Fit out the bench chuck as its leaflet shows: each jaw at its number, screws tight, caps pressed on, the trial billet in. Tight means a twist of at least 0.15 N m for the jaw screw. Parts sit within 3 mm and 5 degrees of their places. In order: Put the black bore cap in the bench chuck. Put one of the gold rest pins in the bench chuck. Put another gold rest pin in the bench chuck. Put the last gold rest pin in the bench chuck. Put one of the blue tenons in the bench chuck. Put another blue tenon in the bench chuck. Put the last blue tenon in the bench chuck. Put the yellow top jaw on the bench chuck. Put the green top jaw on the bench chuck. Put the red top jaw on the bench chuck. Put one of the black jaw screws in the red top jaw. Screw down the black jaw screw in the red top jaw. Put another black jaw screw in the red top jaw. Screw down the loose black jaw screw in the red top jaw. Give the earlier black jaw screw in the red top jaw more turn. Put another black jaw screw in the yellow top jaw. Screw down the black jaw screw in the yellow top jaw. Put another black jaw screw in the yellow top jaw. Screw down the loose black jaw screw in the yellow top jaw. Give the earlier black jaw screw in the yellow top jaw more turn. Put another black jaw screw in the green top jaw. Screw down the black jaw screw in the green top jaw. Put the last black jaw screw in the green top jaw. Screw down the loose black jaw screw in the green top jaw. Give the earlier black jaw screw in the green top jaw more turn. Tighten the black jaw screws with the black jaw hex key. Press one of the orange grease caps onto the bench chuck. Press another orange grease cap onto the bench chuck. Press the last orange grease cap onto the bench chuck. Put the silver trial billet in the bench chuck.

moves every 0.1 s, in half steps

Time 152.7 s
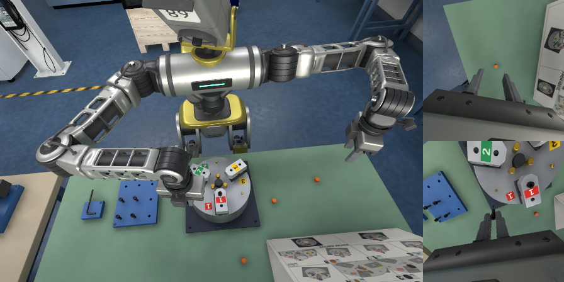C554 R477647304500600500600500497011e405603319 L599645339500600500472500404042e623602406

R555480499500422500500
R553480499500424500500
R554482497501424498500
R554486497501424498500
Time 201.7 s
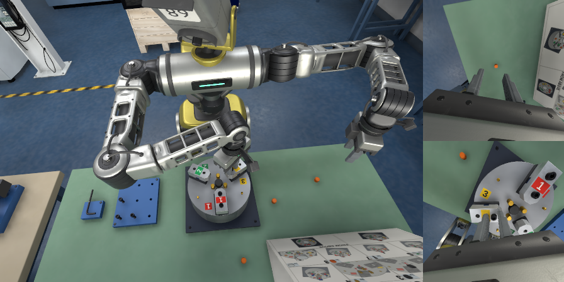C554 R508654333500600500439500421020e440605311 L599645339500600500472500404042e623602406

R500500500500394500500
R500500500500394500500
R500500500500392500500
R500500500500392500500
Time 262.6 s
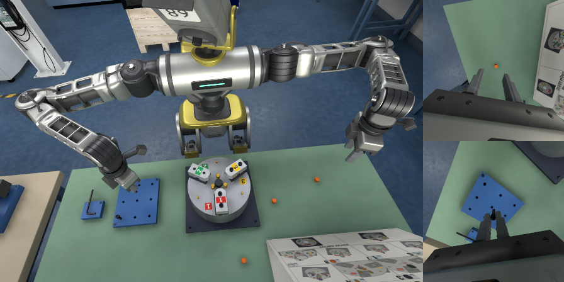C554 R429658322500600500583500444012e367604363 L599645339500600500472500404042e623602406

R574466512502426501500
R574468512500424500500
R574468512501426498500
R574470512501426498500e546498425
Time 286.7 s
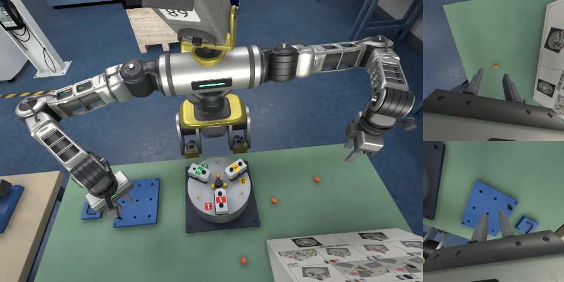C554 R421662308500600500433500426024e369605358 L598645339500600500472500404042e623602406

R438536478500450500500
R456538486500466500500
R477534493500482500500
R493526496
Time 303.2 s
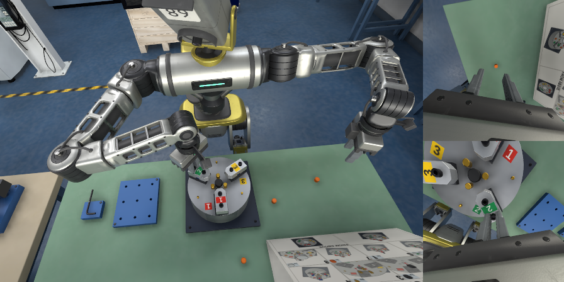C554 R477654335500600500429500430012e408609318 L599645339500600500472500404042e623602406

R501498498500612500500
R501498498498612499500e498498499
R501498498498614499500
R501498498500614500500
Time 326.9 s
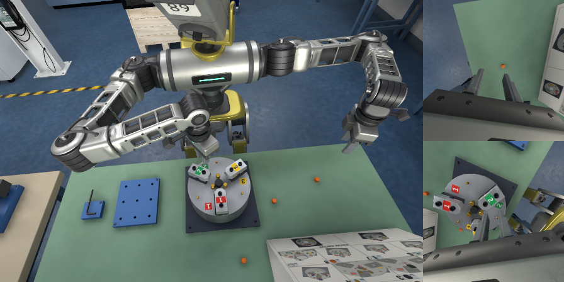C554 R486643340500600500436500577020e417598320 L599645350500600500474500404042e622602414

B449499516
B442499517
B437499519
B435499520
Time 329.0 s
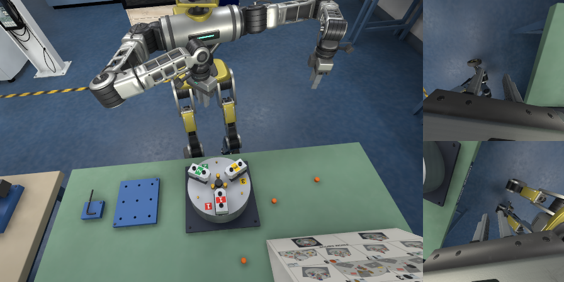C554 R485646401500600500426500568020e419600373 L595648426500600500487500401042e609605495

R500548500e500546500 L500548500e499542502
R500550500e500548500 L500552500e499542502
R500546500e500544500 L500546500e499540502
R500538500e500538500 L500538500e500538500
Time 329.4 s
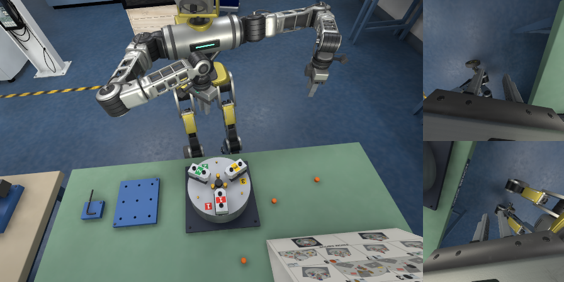C554 R485656401500600500426500568020e419610373 L595659426500600500487500401042e609613495

R500530500e500534500 L500530500e500538500
R500518500e500524500 L500518500e501532498
hold
L500500500
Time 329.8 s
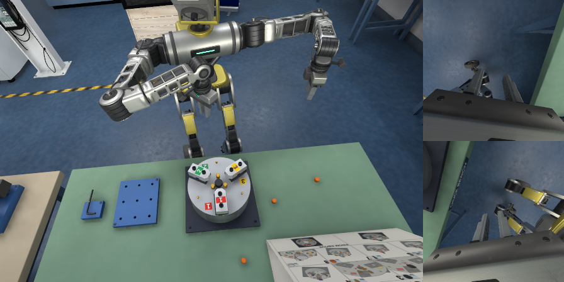C554 R485659401500600500426500568020e419615373 L595662426500600500487500401042e609620495

hold
hold
R498502499 L499500497
R484498491499496497500 L493490483499498504500
R467492479497494495503 L487478464497494510540
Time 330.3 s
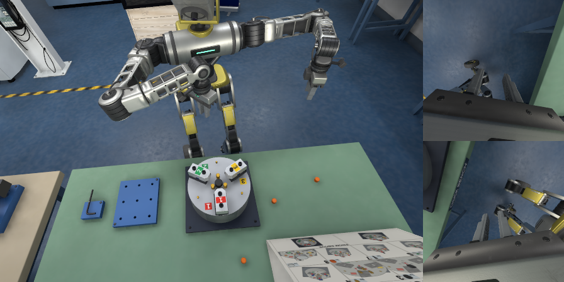C554 R484659400501600500426501567020e417615374 L595661424499600500487500401042e610619494

R447492464496490492503 L479466443494490513540
R431494454494486492500 L471456427492488516540
R416498447493484489500 L467450415493486521523
R411500443493484489500 L465446408493484523500
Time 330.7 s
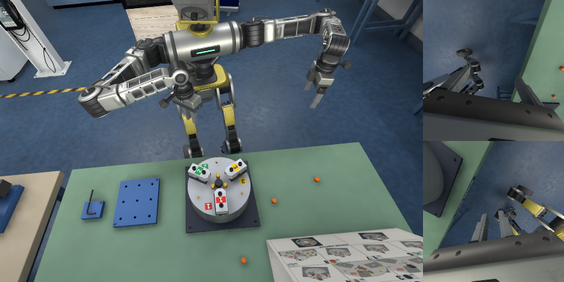C554 R470658391508600496420509560023e395617381 L589652409487599495496494400100e612614481

R410504441493484489500 L464446404493484523500
R410506441490484491500 L462448403493484523500
R408506440490482491500 L462450403494486523500
R408506440490482491500 L462450403494486523500
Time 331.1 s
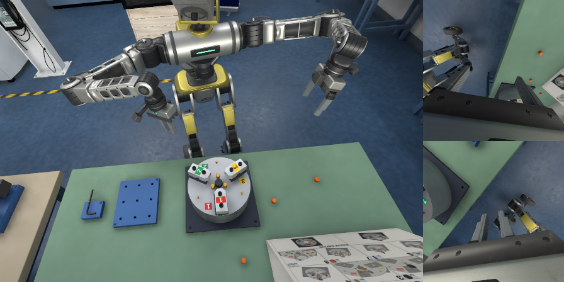C554 R450659378517598492415519549023e372619400 L581641389471595488509490401100e611608463

R410508441489484490500 L463452401494484525500
R409510443489484490500 L464454400494484525500
R409510443489482490500 L464456400496484526500e470478425
R410512441489482490500 L462458399496486526500
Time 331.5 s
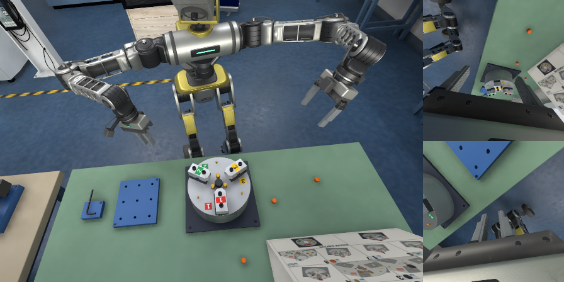C554 R431661365526596487411529536023e361618418 L573631367455587481522490403100e606603446

R410512441488484492500 L462462399496486526500
R410512441488484492500 L462468397498486527500
R409514443488484492500 L464474400498486527500
R409514443486484491500 L465482407498488525500
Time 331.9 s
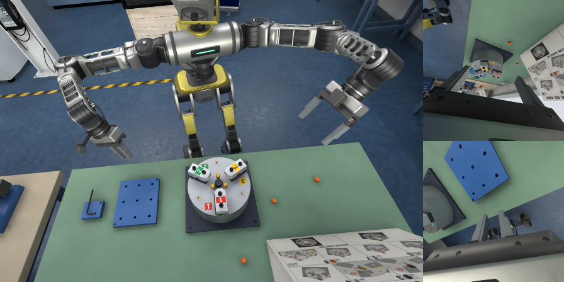C554 R411663352534592482410538523023e359617426 L565623345441577475533495406100e596602428

R410516441486484491500 L472492419497490522500
R412518442486484491500 L478498434498490518500
R414520442486484491500 L483502450499492515500
R413520444485486493500 L488504467499496508500
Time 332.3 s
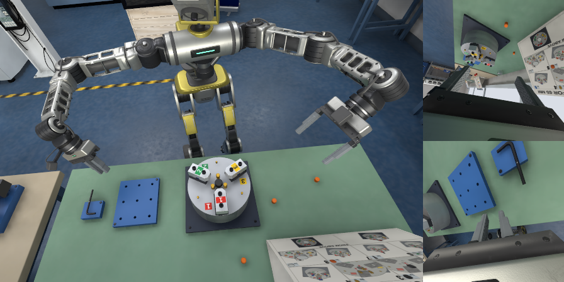C554 R392667340543587478411546508023e359618424 L560622331433568470540500408100e584603416

R418524448487486494500 L494504481499498504500
R427524453487488496500
R443528462490490497500
R458530474492494498500e516510463
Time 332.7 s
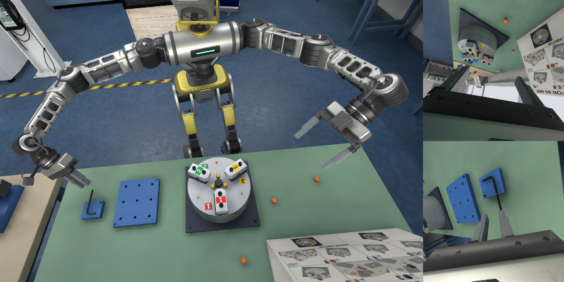C554 R376672330549583475413550496023e363622414 L559622329432566469541500409100e581603414

R480528485
R493520496
R500514500
R500506500
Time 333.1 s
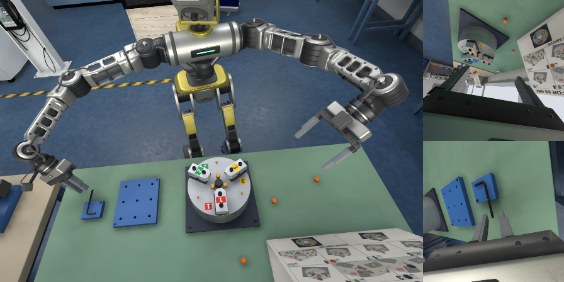C554 R373677328550583474414550494023e365623412 L559622329432566469541500409100e581603414

R500502500
hold
hold
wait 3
R501500498 L501500498
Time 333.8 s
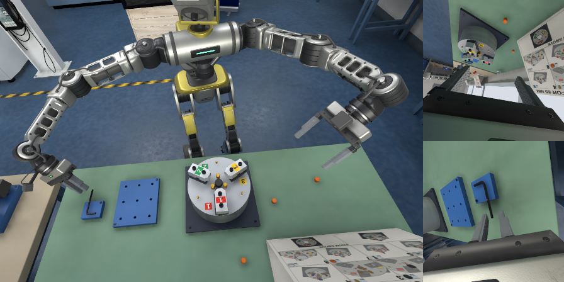C554 R373677328550583474414550494023e365623412 L559622328432566469541500409100e581603414

hold
hold
hold
R510504495500498500500
R520512490
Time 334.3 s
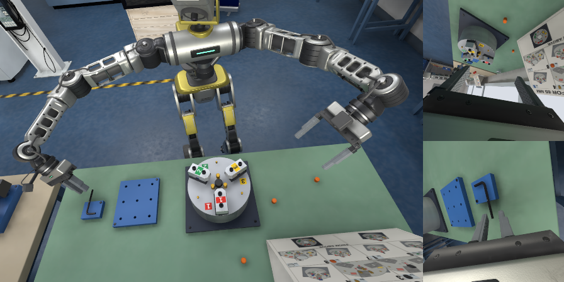C554 R374678328550583474414550494023e365623411 L559622328432566469541500409100e580603413

R523518489
R517520493
R512520496
R510518495
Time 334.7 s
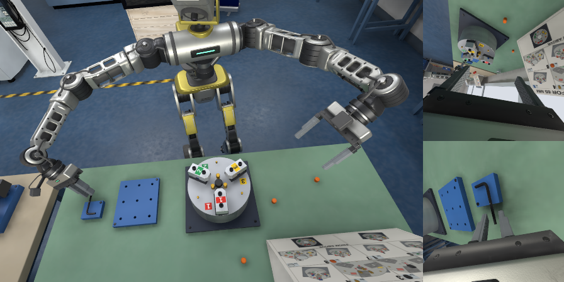C554 R378682326550583474414550494023e366625409 L559622328432566469541500409100e580603413

R508512494
R506508496
hold
R500502500
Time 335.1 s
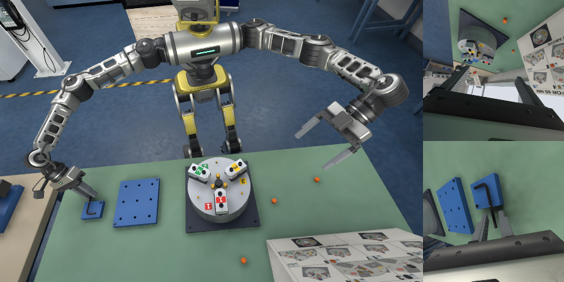C554 R379684325550583474414550494023e367625408 L559622328432566469541500409100e580603413

R499500502500500500477
hold
R500500500
hold
hold
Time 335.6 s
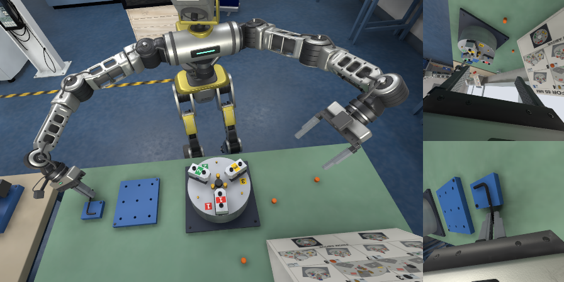C554 R379684325550583474414550494005e367625409 L559622328432566469541500409100e580603413

hold
R500492500
R500484500
R500474500
R500470500
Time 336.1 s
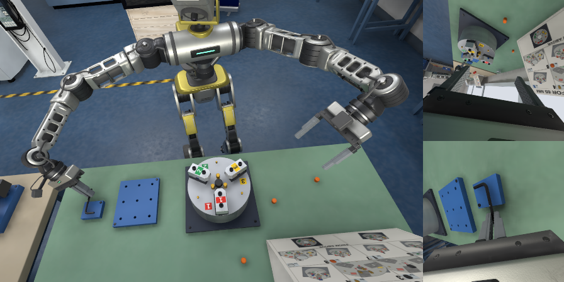C554 R379681325550583474414550494005e366624409 L559622328432566469541500409100e580603413

R500468500
R502466501497498501500
R524460504485492506500
R551456506473484512500
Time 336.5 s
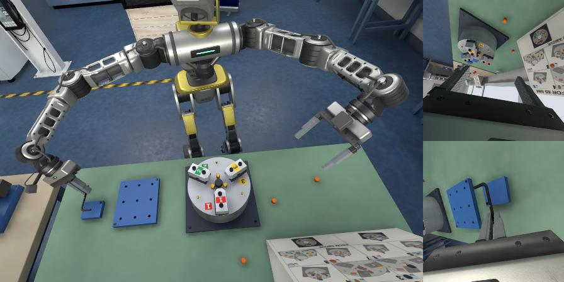C554 R381673325549583472413548489005e365622412 L559623328432566469541500409100e580603413

R572450511464476520500
R582448512458472524500
R590450513455470529500
R594454514454470531500
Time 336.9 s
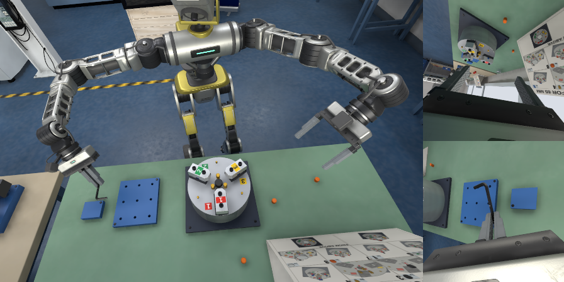C554 R398663328541580456411524461005e360618422 L559622328432566469541500409100e580603413

R596456517455470534500
R596458517457470536500
R596462515459472541500
R596466515460472544500
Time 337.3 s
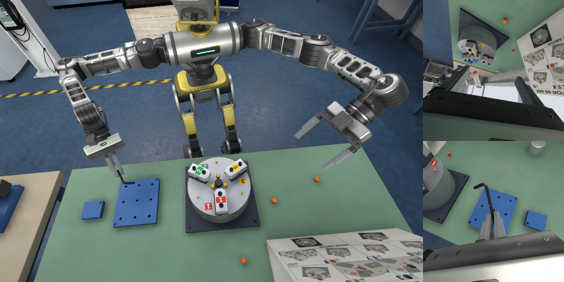C554 R419654331531573439421484441005e359618423 L559622328432566469541500409100e580603413

R594466514462474546500
R596466515463476549500
R596466515462478551500e541510419
R594468516464480553500
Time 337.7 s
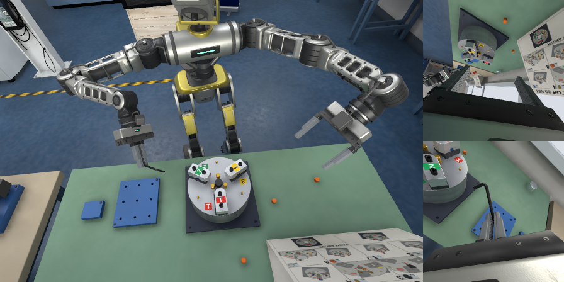C554 R439647335519562424446442439005e366620410 L559622328432566469541500409100e580603413

R587474516469482551500
R580480514474486548500 L500500500
R568488512480490542500
R554496509485492533500
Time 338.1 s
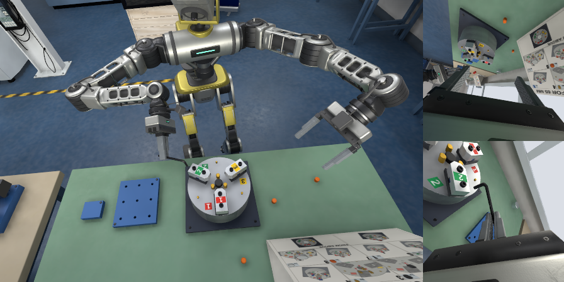C554 R457642338508550414478417449005e381623391 L559622328432566469541500409100e580603413

R530504506492496518500
R508508501
R500508500
hold
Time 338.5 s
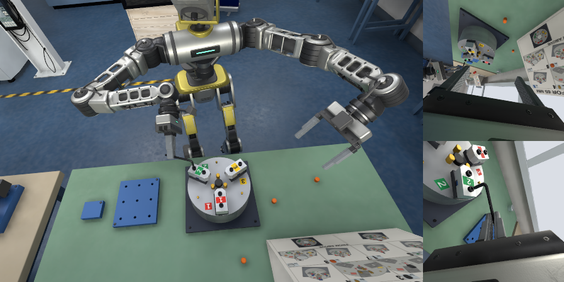C554 R460643339505548412486413452005e386624388 L559622328432566469541500409100e580603413

hold
hold
hold
R501504498
R501506496499498502500
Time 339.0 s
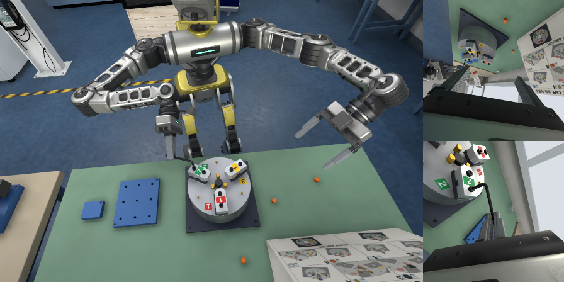C554 R460644338505548412486414452005e386624388 L559622328432566469541500409100e580603413

R501508498
R500506500e500494500
R500506500
R500504500
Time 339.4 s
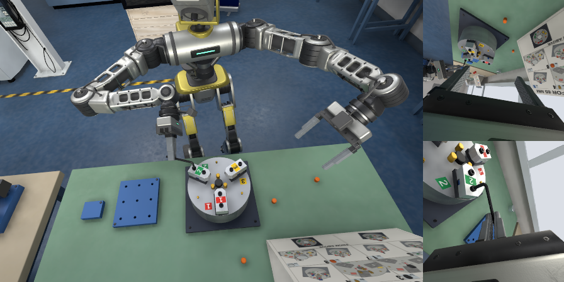C554 R461645338505548412487413452005e386623388 L559622328432566469541500409100e580603413

R500504500
R500504500
R500504500
R500504500
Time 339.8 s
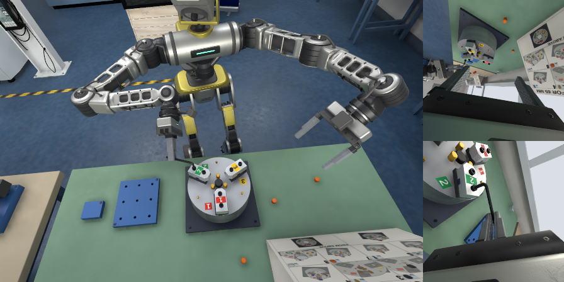C554 R461646338505548412487413452005e385624388 L559622328432566469541500409100e580603413

R500504500
hold
hold
hold
R502500507500512500500
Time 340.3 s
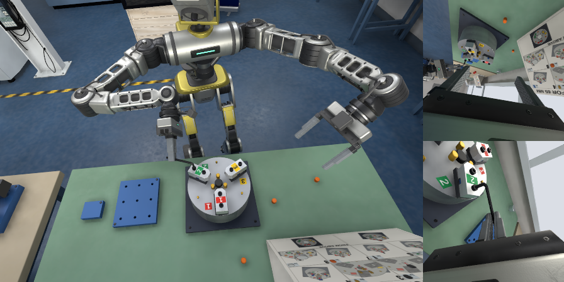C554 R461646338505548412487413452005e385624388 L559622328432566469541500409100e580603413

R504500514500524500500
R505500516500528500500e556496466
R506500515500526500500e552486469
R506500513500522500500e544484475
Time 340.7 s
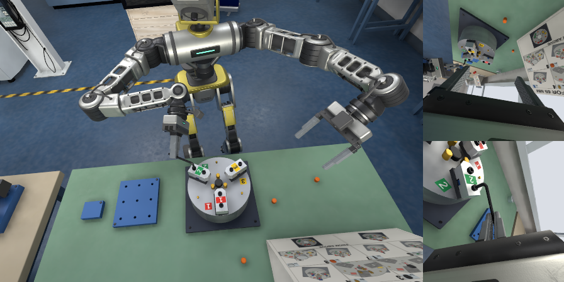C554 R461646341489547413478413456005e396623381 L559622328432566469541500409100e580603413

R505500510500518500500e536482480
R506500508500514500500e526488485
Re515488492
R503500503501504498500
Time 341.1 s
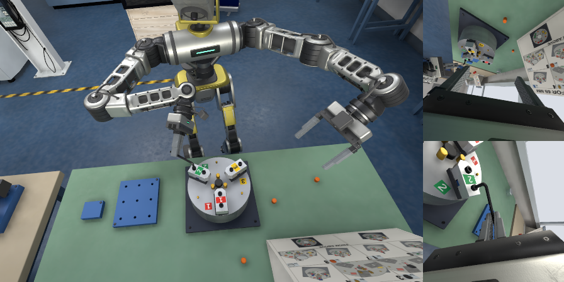C554 R462646343480547414474413458005e402620378 L559622328432566469541500409100e580603413

hold
hold
hold
R501498498500490500500e481486506
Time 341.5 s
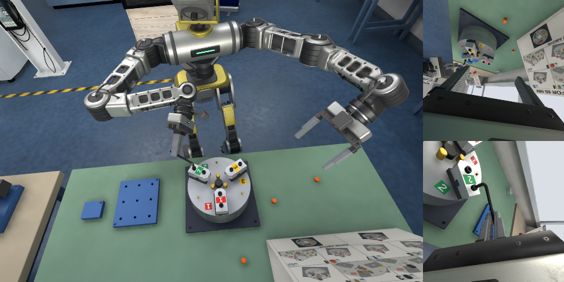C554 R462646343480547414474413458005e402620378 L559622328432566469541500409100e580603413

R498498493500482500500e465472516
R498492493501486498500
R501486498e492476506
R502484501e497476501
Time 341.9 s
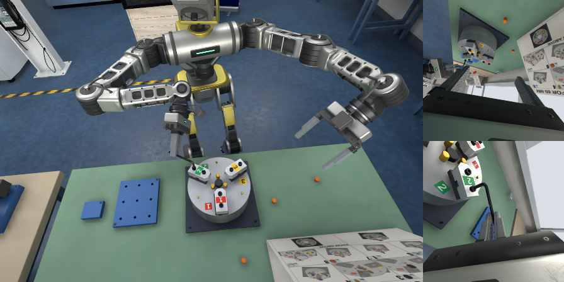C554 R462645342487548413477413456005e397615380 L559622328432566469541500409100e580603413

R501486498500498500500e497476503
R506488487498486499500
R513492473496472499500
R519492460494458500500
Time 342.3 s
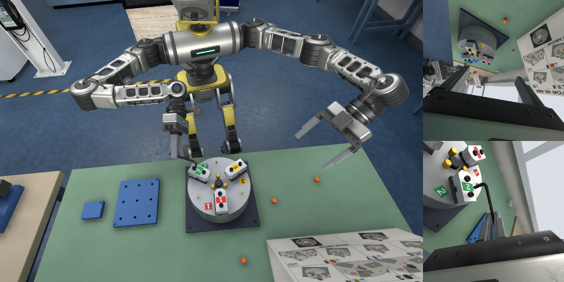C554 R464642338499546411483413455005e394612382 L559622328432566469541500409100e580603413

R523492455492448499500
R523498457490450499500
R518508466490458499500
R511512480492474498500
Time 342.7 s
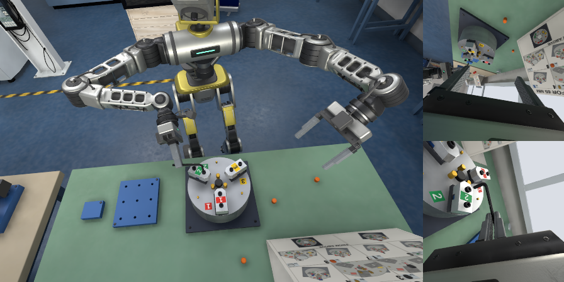C554 R468643330528540413497410457005e382614390 L559622328432566469541500409100e580603413

R504510493
R501506498
R500504500
hold
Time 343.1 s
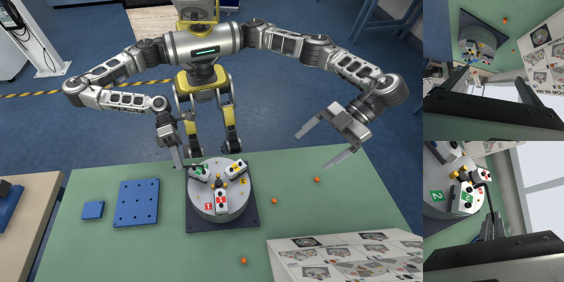C554 R468644329530539413497409458005e381615391 L559622328432566469541500409100e580603413

hold
hold
R501502504511506506500
R500504506518510508500
R500504506515508507500
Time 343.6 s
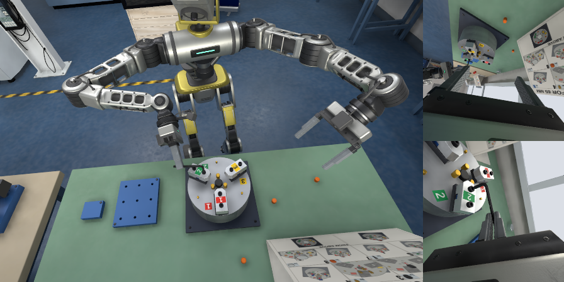C554 R468644330526546415498412452005e383614389 L559622328432566469541500409100e580603413

R499504502
R500504500
R500504500
R500506500
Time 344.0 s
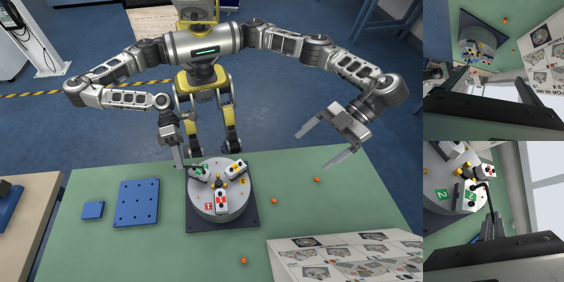C554 R468645330524549416499414450005e384613389 L559622328432566469541500409100e580603413

R500506500
R500506500
R500504500
R500502500
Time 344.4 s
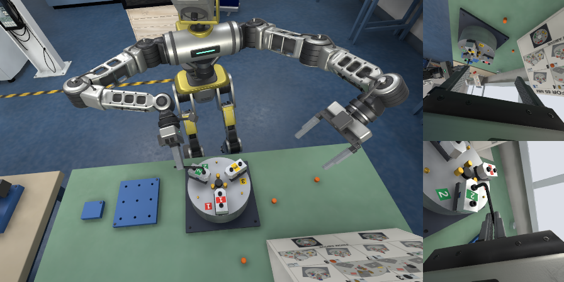C554 R468646330524549416499414450005e384614389 L559622328432566469541500409100e580603413

R500502500
hold
hold
R500500506500512500500
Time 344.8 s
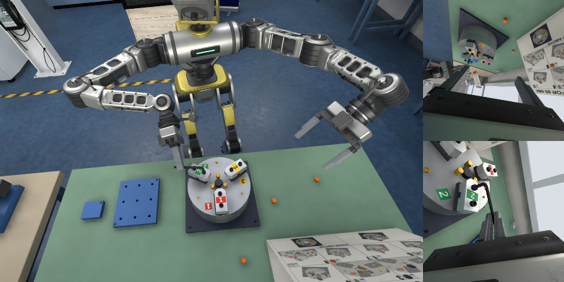C554 R468646330524548416498414450005e384614389 L559622328432566469541500409100e580603413

R499500515500524500500
R501500517500528500500
R501500515500526500500
R502500513502522501500
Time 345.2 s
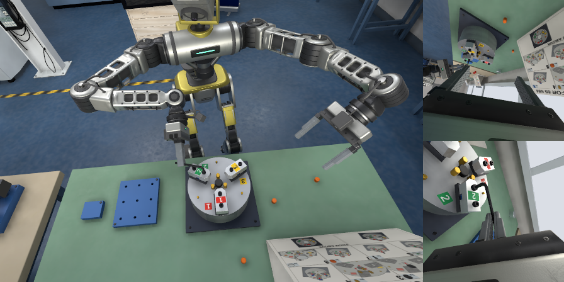C554 R469646334507548413489413451005e392614383 L559622328432566469541500409100e580603413

R503500511502518501500
R501500509500514500500
R502500507500508500500
hold
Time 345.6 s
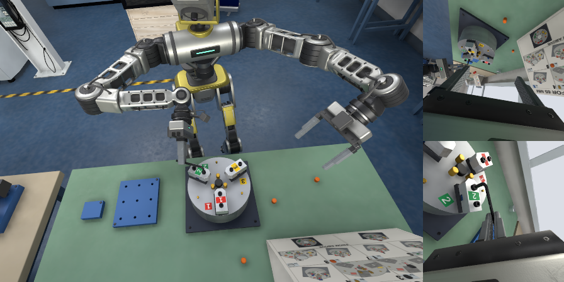C554 R469646335499548412485413452005e397614380 L559622328432566469541500409100e580603413

hold
R499500497500492500500
R498498493500484500500
R500492494500486500500
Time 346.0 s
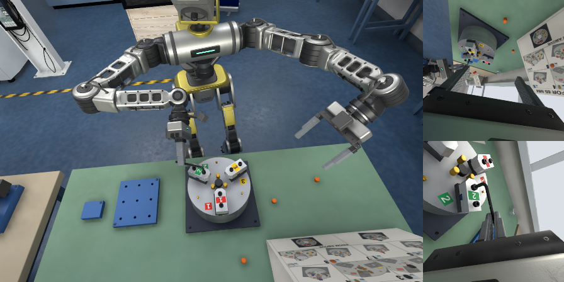C554 R469646334505548413488414451005e394614382 L559622328432566469541500409100e580603413

R501486498
R500482500
R501482498
R506482489
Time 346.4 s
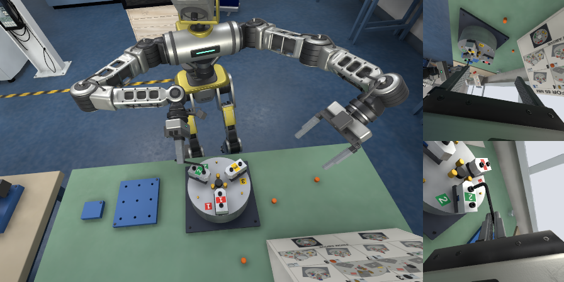C554 R469643334506548413489413451005e393613383 L559622328432566469541500409100e580603413

R516480478
R528480461502500501500
R534484448
R538492443502500501500
